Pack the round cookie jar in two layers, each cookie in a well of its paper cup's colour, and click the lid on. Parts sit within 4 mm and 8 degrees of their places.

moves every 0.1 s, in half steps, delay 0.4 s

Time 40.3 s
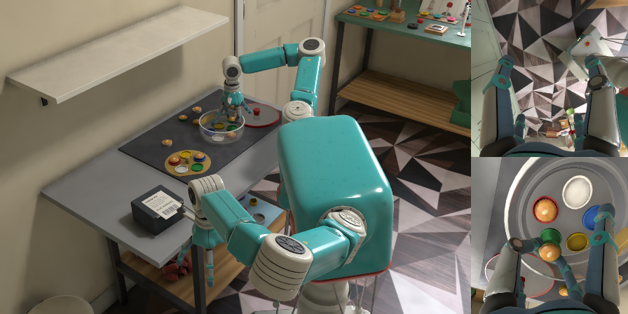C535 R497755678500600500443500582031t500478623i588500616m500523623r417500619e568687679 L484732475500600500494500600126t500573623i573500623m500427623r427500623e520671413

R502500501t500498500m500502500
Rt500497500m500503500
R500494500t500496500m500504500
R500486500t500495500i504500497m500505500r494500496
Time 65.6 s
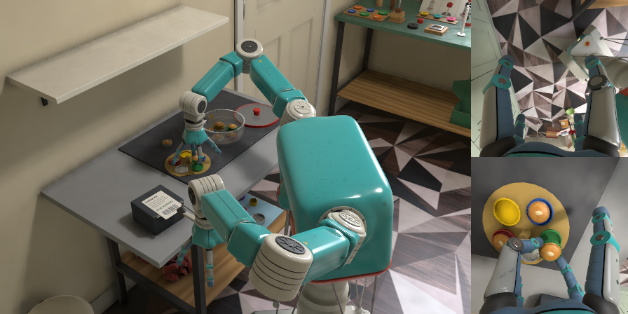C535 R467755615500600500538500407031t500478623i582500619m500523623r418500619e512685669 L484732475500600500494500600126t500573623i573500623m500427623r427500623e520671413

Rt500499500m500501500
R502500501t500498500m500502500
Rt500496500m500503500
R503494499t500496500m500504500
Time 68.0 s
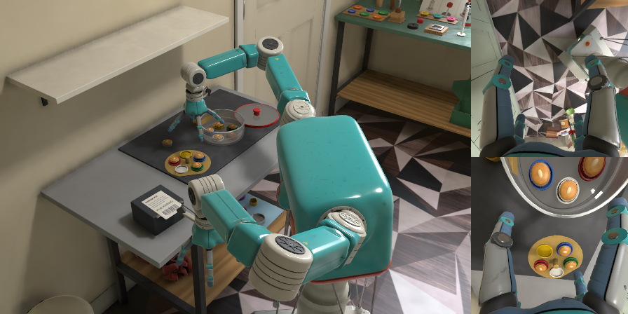C535 R465744645500600500528500404126t500427623i596500609m500573623r404500609e531686678 L484732475500600500494500600126t500573623i573500623m500427623r427500623e520671413

hold
hold
hold
hold
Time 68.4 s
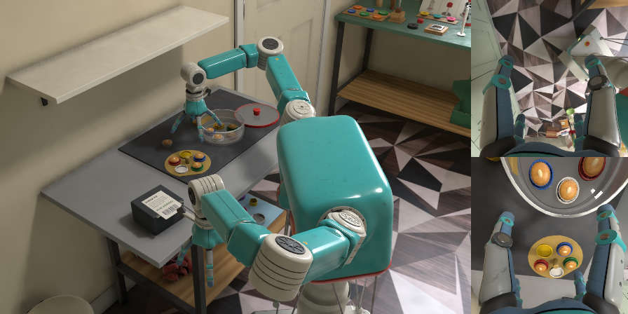C535 R465744645500600500528500404126t500427623i583500618m500573623r416500618e531686678 L484732475500600500494500600126t500573623i573500623m500427623r427500623e520671413

R501496503t500505500i495500501m500496500r505500500
Rt500512500i487500500m500488500r512500500
R501498507i488500500m500488500r511500500
R501498512500502500500t500509499i490500499m500489499r510500499
R501498521t500506500i489500500m500489500r510500500
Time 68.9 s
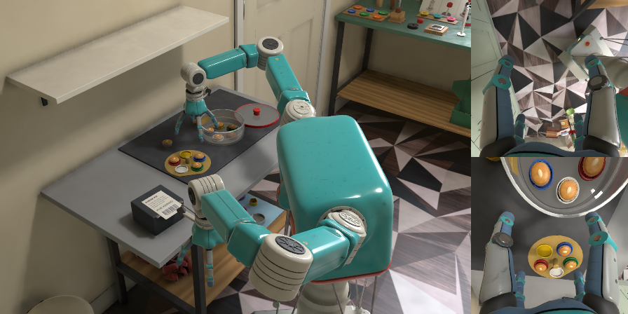C535 R465744645500600500528500404126t500427623i573500623m500573623r427500623e531686678 L484732475500600500494500600126t500573623i573500623m500427623r427500623e520671413

R501498530500502500500t500506500i488500500m500488500r511500500
R501496538500504500500t500505500i488500500m500488500r512500500
R500496545500506500500t500506500i488500500m500488500r511500500
R500498549500506500500t500507500i488500500m500488500r511500500
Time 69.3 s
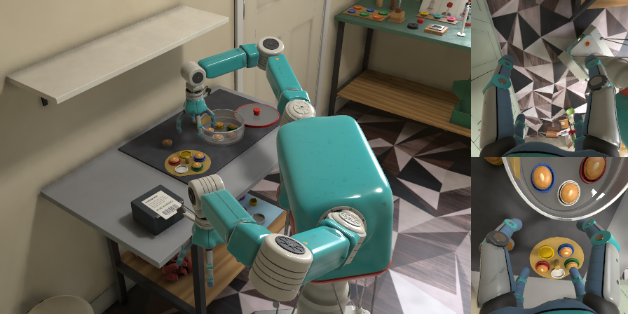C535 R465744648500600500527500404102t500441623i557500623m500557623r443500623e532686678 L484732475500600500494500600126t500573623i573500623m500427623r427500623e520671413

R499498551500506500500t500508500i488500500m500488500r512500500
R500498554500506500500t500509500i488500500m500488500r512500500
R500498554502506501500t500509500i493500500m500495500r512500500
R500498554502504501500t500511500i495500500m500495500r506500500
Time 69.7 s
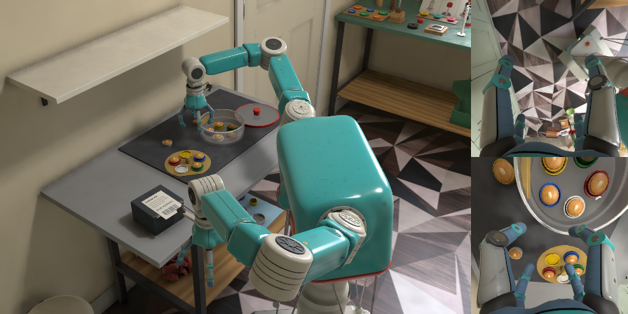C535 R465744657500600499524499403080t500449624i543500623m500542623r456500623e534687679 L484732475500600500494500600126t500573623i573500623m500427623r427500623e520671413

R498496553500504500500t500512500i496500500m500496500r504500500
R498496553500506500500t500501499i497500499m500497499r503500499
R499498551500506500500t500504499i490500498m500490498r509500498
R500498549500506500500t500502500i499500500m500499500r501500500
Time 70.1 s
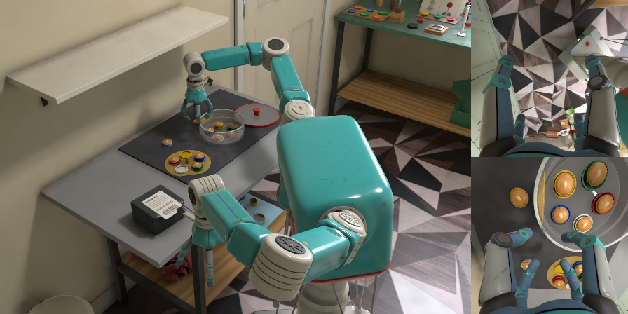C535 R464744667500600500520500402061t500459624i533500623m500533623r468500624e536687680 L484732475500600500494500600126t500573623i573500623m500427623r427500623e520671413

R501500547500506500500t500507499i496500499m500496499r505500499
R500504540t500502500i503500501m500503501r497500501
R498510535502504501500t500501500i499500500m500499500r501500500
R499512529t500501501i503500501m500503501r496500501
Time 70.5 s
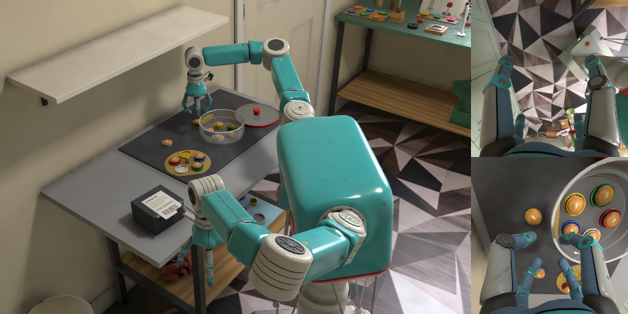C535 R464744679500600499516499401048t500466623i527500622m500527622r474500622e537687680 L484732475500600500494500600126t500573623i573500623m500427623r427500623e520671413

R501512521
R500510513500502500500
R500508509m500501500r499500500
hold
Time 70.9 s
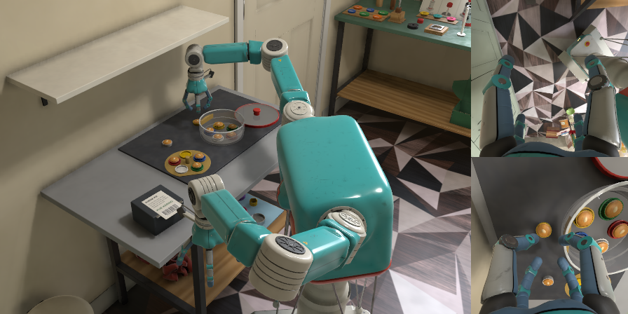C535 R463746688500600500513500401044t500469623i527500623m500527623r473500623e536688680 L484732475500600500494500600126t500573623i573500623m500427623r427500623e521671413

R502500501
hold
hold
hold
